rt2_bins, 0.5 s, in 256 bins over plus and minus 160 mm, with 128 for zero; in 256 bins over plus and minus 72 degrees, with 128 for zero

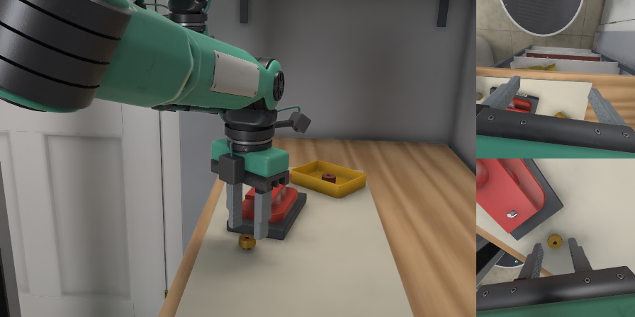R 478 -87 48, 0 0 -100, 85 -53 0, 42. L 313 150 181, 0 0 -100, 0 100 0, 110. Camera 621 -777 382, -21 93 -31, 97 23 1

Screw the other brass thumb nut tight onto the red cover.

0 128 128 112 128 128 128 159 128 128 128 128 128 128 0
